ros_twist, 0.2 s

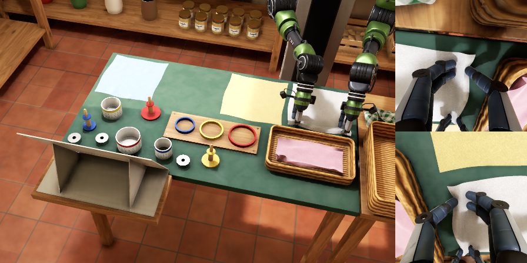R 522 -57 18, 0 1 -100, -100 0 0, 14, tips 0 -14 146, 12 17 147, -12 17 147. L 526 125 17, 0 0 -100, 100 0 0, 16, tips 0 16 146, 12 -17 147, -12 -17 147. Base. Camera 1642 -218 1187, -63 -13 -76, -22 97 1

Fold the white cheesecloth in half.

right_twist: {linear: {x: -0.012, y: 0.000, z: 0.001}, angular: {x: 0.00, y: 0.00, z: 0.00}}
right_gripper: {position: 0.003}
right_thumb: {thumb_x: 0.000, thumb_y: 0.013, thumb_z: 0.001}
right_index: {index_x: 0.000, index_y: -0.011, index_z: 0.001}
right_middle: {middle_x: 0.000, middle_y: -0.016, middle_z: 0.001}
left_twist: {linear: {x: -0.016, y: 0.002, z: 0.001}, angular: {x: 0.00, y: 0.00, z: 0.00}}
left_gripper: {position: 0.000}
left_thumb: {thumb_x: 0.000, thumb_y: -0.016, thumb_z: 0.001}
left_index: {index_x: 0.000, index_y: 0.011, index_z: 0.001}
left_middle: {middle_x: 0.000, middle_y: 0.011, middle_z: 0.001}
cmd_vel: {linear: {x: 0.000, y: 0.000}, angular: {z: 0.00}}
